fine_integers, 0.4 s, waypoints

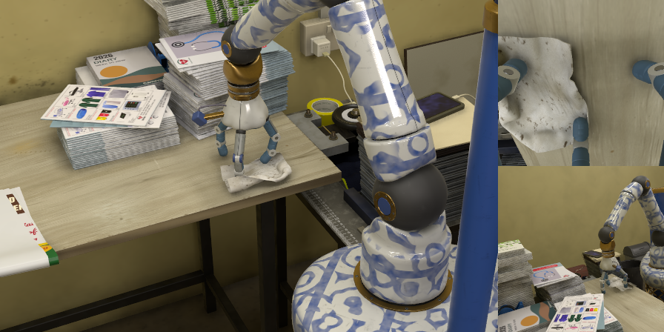R 421 -220 774, 0 0 -100, 17 -99 0, 93, tips 0 -66 146, 54 32 147, -31 17 145. Camera -121 1049 1648, 33 -77 -54, -93 -37 -4
42116,-22011,77408,31262,2691,40,9317,0,-6551,14637,5442,3197,14654,-3057,1731,14544

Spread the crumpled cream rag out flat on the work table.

39916,-22034,77155,31348,-2304,-39,9645,0,-6700,14618,5188,3287,14575,-3437,1985,14678
